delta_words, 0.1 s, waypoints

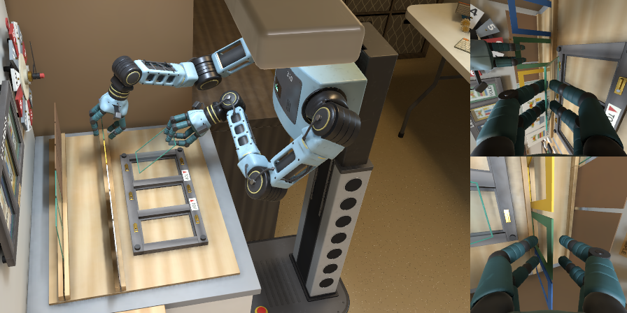R -336 1078 1349, -37 93 -9, -90 -38 -22, 30, tips 19 -23 131, 19 23 131, -19 23 131, -19 -23 131. L -134 1090 1345, -86 47 -21, 46 88 11, 0, tips 19 8 129, 19 -8 129, -19 -7 129, -19 8 129. Base. Camera 1233, 4 65 76, 100 -6 0

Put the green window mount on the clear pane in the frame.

R right 0 close 11t500505500i500495500m500495500r500505500 L left 2 down 25 away 1 tipaway 0t500496499i500505498m500507497r500492496 B500500500
